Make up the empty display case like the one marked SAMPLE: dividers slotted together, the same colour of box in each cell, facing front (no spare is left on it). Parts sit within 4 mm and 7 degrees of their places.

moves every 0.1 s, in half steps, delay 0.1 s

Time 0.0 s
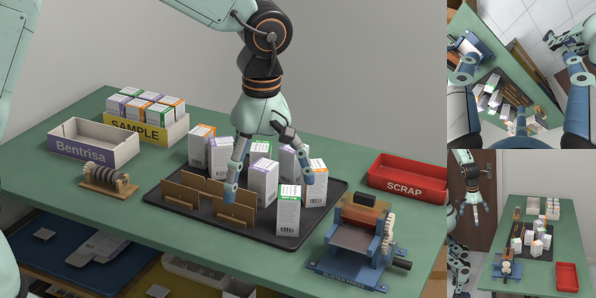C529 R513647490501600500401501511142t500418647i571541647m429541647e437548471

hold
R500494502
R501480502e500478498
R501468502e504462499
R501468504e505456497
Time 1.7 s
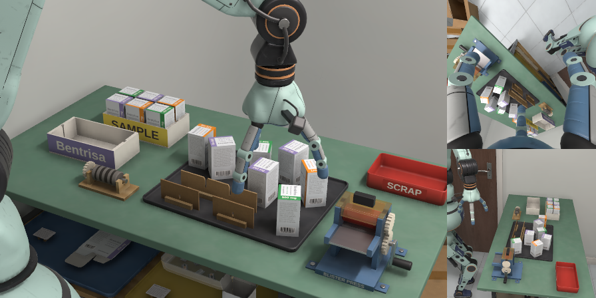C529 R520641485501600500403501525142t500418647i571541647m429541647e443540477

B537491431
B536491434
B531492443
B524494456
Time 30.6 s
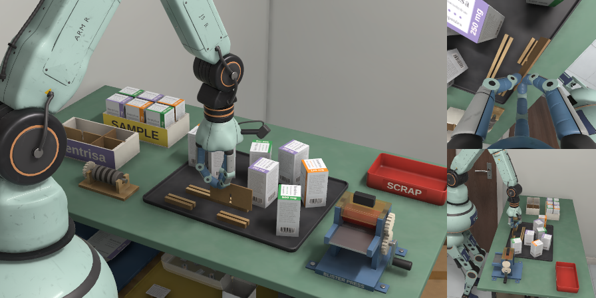C529 R494688556501600500456501410000t500492647i505505645m495505646e456552524

R414478571498454501500
R409480574500452502500
R407484575499452504500i475484478m526484477
R405488575499450504500
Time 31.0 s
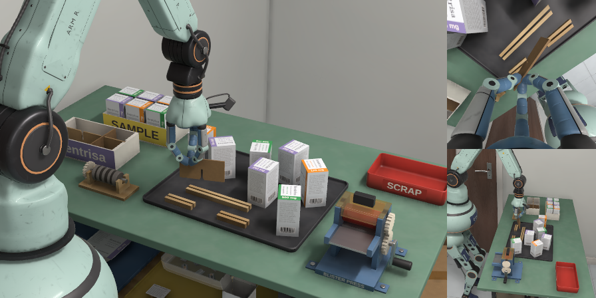C529 R475683571501600499488499401000t500492647i505505645m494505646e446551529

R404490577499450504500
R404490579499450504500
R404490577499450504500
R404492577501450504500
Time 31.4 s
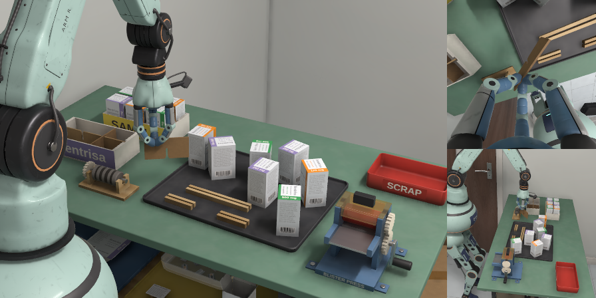C529 R455680588500600497525497403000t500492647i505505645m495505646e437553536

R406496577501452504500
R406498577501452504500
R406498577499450504500
R406500577499450504500
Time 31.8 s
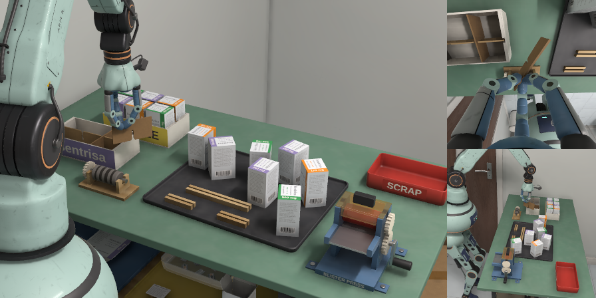C529 R434679605499600496558497419000t500492647i505505645m495505646e428559545

R404504577500450506500
R409508572500454506500
R417512566501458504500
R440518549501470502500
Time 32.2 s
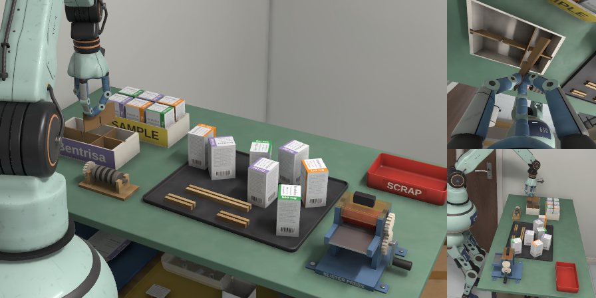C529 R414680621498600495583499444000t500492647i505505645m495505646e419569554

R463518530501482502500
R487512511501492502500
hold
hold
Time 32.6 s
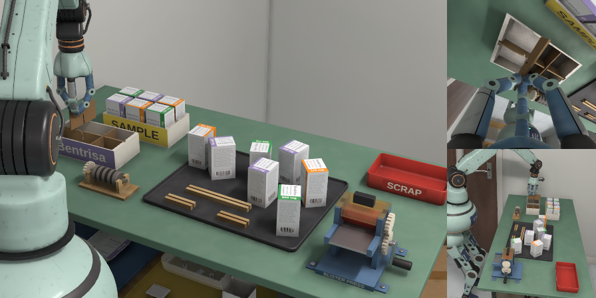C529 R408683626498600495589500455000t500492647i505505645m495505646e416573557

R500500500
hold
R497502497503500503500
R495506495505500505500
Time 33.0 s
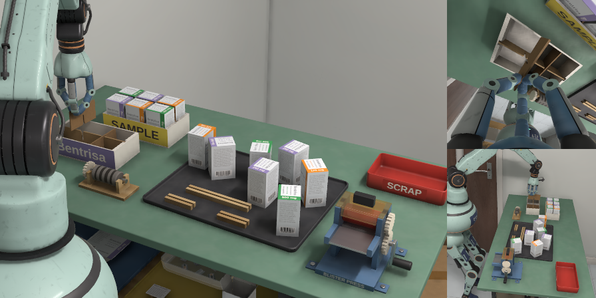C529 R407683626497600496589501455000t500492647i505505645m495505646e416572557

R497512495
R499518498
R498518500
R500514500
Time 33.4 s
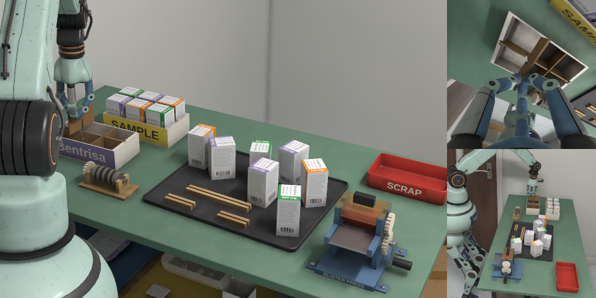C529 R407686626495600497589503455000t500492647i505505645m495505646e417573558

R502508500
R501504502
R500506502
R498510500502500499500
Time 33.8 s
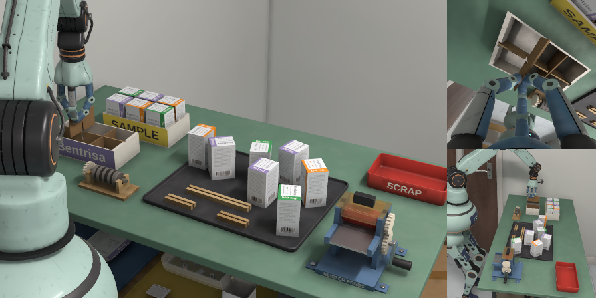C529 R407688626495600497589503455000t500492647i505505645m495505646e417574558

R499516498505500497500
R499520496507500496500
R500526494507500496500
R497530495507500498500
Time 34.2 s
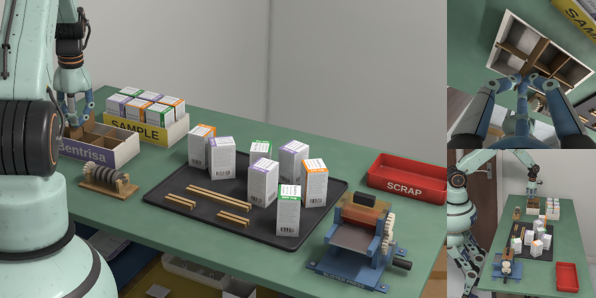C529 R407692625498600502589503455000t500492647i505505645m495505646e416574558

R499534498
R500534500
R502522500
hold
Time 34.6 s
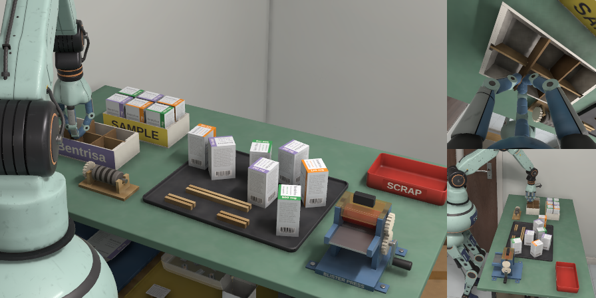C529 R407699625498600503589503455000t500492647i505505645m495505646e415577560

hold
hold
hold
Rt500505495i495495496m505496495
Rt500492499i505501501m494504500
